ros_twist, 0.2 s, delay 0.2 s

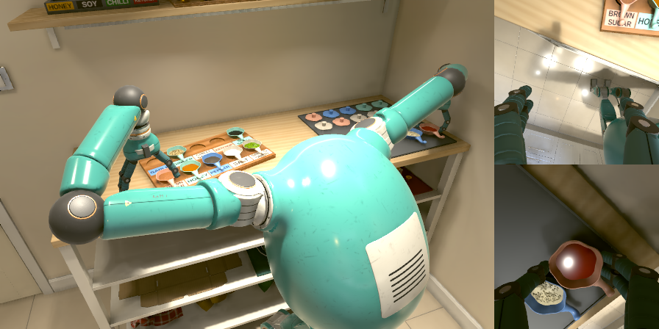R 187 -806 899, 3 0 -100, -90 -44 -3, 70, tips 0 -47 146, 12 41 147, -12 40 147. L 323 359 1056, 1 0 -100, 0 -100 0, 126, tips 0 75 145, 12 -74 147, -12 -74 147. Base. Camera -418 534 1578, 69 -46 -56, -57 -82 -4

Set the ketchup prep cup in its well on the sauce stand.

right_twist: {linear: {x: 0.105, y: 0.141, z: 0.090}, angular: {x: 0.00, y: 0.00, z: 0.00}}
right_gripper: {position: 0.055}
right_thumb: {thumb_x: 0.000, thumb_y: 0.000, thumb_z: 0.000}
right_index: {index_x: 0.000, index_y: 0.000, index_z: 0.000}
right_middle: {middle_x: 0.000, middle_y: 0.000, middle_z: 0.000}
left_twist: {linear: {x: 0.000, y: 0.000, z: 0.000}, angular: {x: 0.00, y: 0.00, z: 0.00}}
left_gripper: {position: 0.126}
left_thumb: {thumb_x: 0.000, thumb_y: 0.000, thumb_z: 0.000}
left_index: {index_x: 0.000, index_y: 0.000, index_z: 0.000}
left_middle: {middle_x: 0.000, middle_y: 0.000, middle_z: 0.000}
cmd_vel: {linear: {x: 0.000, y: 0.000}, angular: {z: 0.00}}
